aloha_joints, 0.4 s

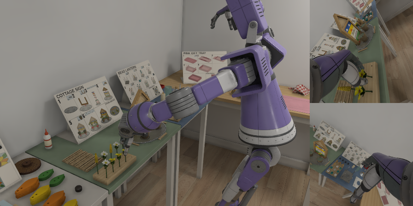R joints 136 82 -63 109 -82 113 -152, 301 -383 588, 0 0 -100, 100 0 0, 96, tips 15 -12 123, 21 106 124, 4 106 125, -13 107 122. L joints 79 71 -99 79 128 -32 -84, 461 389 94, 17 11 -98, -51 86 1, 29, tips 16 -24 125, 21 -68 125, 5 -68 126, -10 -40 66. Torso joints 520. Base. Camera -223 1258 799, 48 -79 -39, -86 -52 0
[1.381, 1.235, -1.725, 1.385, 2.241, -0.563, -1.459, 0.30, 0.016, -0.024, 0.125, 0.021, -0.068, 0.125, 0.005, -0.068, 0.126, -0.010, -0.040, 0.066, 2.380, 1.437, -1.104, 1.906, -1.431, 1.969, -2.646, 1.00, 0.015, -0.012, 0.123, 0.021, 0.106, 0.124, 0.004, 0.106, 0.125, -0.013, 0.107, 0.122, 0.520, 0.000, 0.000, 0.000]

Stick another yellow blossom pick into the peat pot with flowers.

[1.393, 1.244, -1.727, 1.396, 2.229, -0.569, -1.443, 0.14, 0.016, -0.033, 0.123, 0.021, -0.063, 0.124, 0.004, -0.064, 0.124, -0.010, -0.040, 0.066, 2.380, 1.437, -1.103, 1.906, -1.431, 1.970, -2.646, 1.00, 0.015, -0.012, 0.123, 0.021, 0.106, 0.124, 0.004, 0.106, 0.125, -0.013, 0.107, 0.122, 0.520, 0.000, 0.000, 0.000]
